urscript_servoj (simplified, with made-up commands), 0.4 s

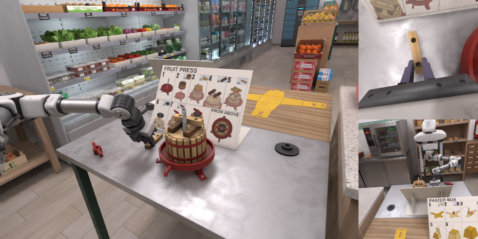R joints -69 87 97 128 124 78 -73, 717 52 19, 46 9 -88, 18 -98 0, 21. Torso joints 585. Camera 241 -484 449, 71 56 -43, 59 -80 -7
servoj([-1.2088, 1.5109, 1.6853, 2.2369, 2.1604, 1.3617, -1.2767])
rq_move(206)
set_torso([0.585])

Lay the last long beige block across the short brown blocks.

servoj([-1.2333, 1.5777, 1.5609, 2.2563, 1.9972, 1.3404, -1.1050])
rq_move(235)
